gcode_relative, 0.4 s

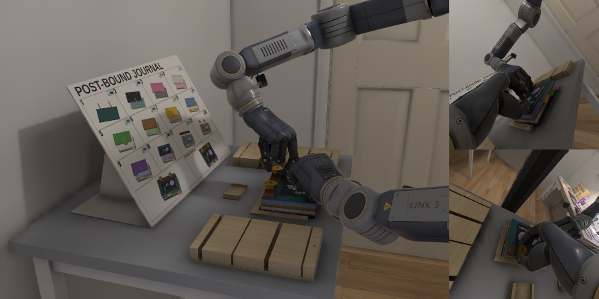R 447 -41 53, -1 0 -100, -96 27 1, 19, tips 14 29 124, 24 62 125, 7 64 126, -10 40 63, -21 39 56. L 369 48 54, 39 -60 -70, -39 58 -72, 10, tips 15 -35 123, 23 -61 125, 6 -60 125, -10 -40 66, -21 -39 60. Base. Camera 280 813 414, 30 -89 -34, -95 -31 -3

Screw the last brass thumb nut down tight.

T1 G91 G1 X-0.5 Y-0.4 Z0.5 A0.3 B-0.5 C-29.9 S4.6
T1 M100 (thumb) 2.2 2.7 -0.4
T1 M100 (middle) -0.8 -2.2 -0.7
T1 M100 (ring) 0.1 -0.1 -2.9
T1 M100 (little) -0.5 0.0 -1.6
T2 G91 G1 X-0.2 Y-0.4 Z0.1 A0.0 B0.0 C0.0 S35.4
